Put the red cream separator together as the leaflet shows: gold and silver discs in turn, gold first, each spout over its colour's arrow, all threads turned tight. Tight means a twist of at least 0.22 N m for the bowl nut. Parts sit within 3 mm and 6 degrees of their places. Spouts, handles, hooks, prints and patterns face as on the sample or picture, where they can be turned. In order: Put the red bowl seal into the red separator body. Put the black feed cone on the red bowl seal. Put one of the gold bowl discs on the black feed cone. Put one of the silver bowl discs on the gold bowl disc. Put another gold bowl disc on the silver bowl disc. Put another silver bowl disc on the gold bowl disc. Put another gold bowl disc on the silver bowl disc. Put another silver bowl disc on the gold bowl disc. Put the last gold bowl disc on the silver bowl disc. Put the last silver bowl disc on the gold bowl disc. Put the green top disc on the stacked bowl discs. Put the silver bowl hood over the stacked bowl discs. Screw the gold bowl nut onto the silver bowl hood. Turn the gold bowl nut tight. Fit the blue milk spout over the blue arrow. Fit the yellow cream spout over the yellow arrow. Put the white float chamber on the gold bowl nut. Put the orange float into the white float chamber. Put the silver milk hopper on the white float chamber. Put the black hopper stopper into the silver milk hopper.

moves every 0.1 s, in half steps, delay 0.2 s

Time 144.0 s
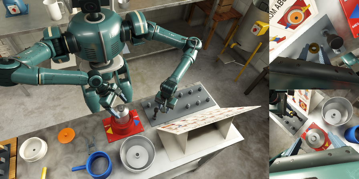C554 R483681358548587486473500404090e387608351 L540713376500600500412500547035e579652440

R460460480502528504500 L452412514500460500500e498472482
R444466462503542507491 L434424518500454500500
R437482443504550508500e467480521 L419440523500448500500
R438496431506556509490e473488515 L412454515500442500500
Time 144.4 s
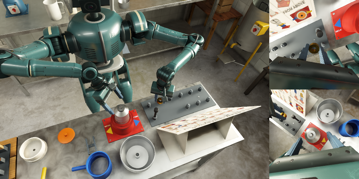C554 R475672354542588478454500411076e380603355 L530694379500600500402500519035e579646436

R440506428507556507500e482496509 L411462503502440501500
R441514426507556507488 L410462487500440500500
R442516425507556507500 L413462472500438500500
R444520426508556506488 L415464462500438500500e442468417
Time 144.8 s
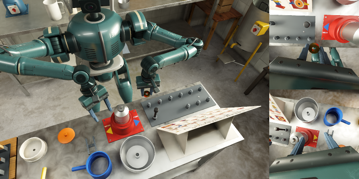C554 R463673340527591470425501434061e376602357 L512685381500600500402500480035e574644426

R446524427508556503500 L418464454499440502500e437444429
R447530428508556503489e503514492 L423464450497442501500e436446437
R449534432511556502500 L428464446500446500500e431462441
R455542438509554501492 L442472454500456500500
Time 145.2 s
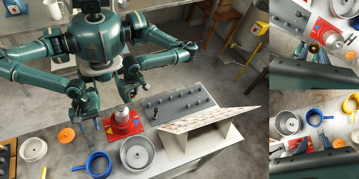C554 R450678323510594468404501473040e375604357 L493677372500600500422500438035e561636407

R459558446509550501500e506546477 L462484467497468501500
R473552462504536501500e505546479 L481490482497484501500
R485540483503522499500 L493496493499494502500
R496522495500508500500
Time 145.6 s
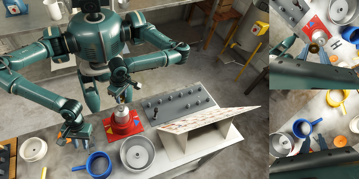C554 R441689310497596474401500512028e377610353 L482671364500600500443500418035e549629398

R500510500
R500502500500500500500
R500500500
hold
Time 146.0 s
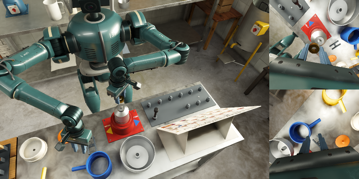C554 R440693309495597474402500518028e377614351 L482671363499600500444500417035e548629397

L501500496
L503504485
L503508478501500498500
L501512474
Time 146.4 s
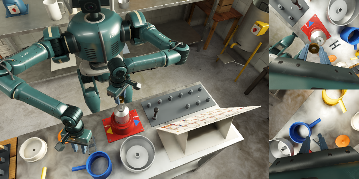C554 R440693309495597475402500518028e377614351 L482672362499600500444500417035e548629397

L500516478
L502520489
L501520498
L500518500
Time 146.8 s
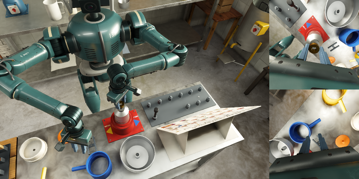C554 R440693309495597475402500518028e377614351 L482675358500600501444501417035e546631395

L500512500
hold
hold
L501504498500516500500
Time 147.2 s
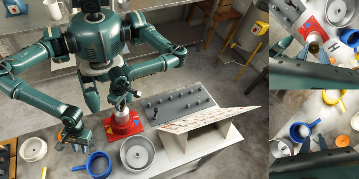C554 R440693309495597475402500518028e377614351 L482678357500600500444500417035e546632395

L501504498500536500500
L501504498500564500500
L500504500500590500500
L500504500502600501500
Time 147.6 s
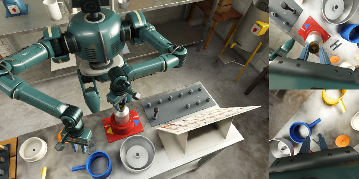C554 R439693309495597475402500518028e377614351 L482678357500600500424500435035e546633395

L502502501503600499500
L502502501502602501500
L503502499502600501500
L503502499501600498500
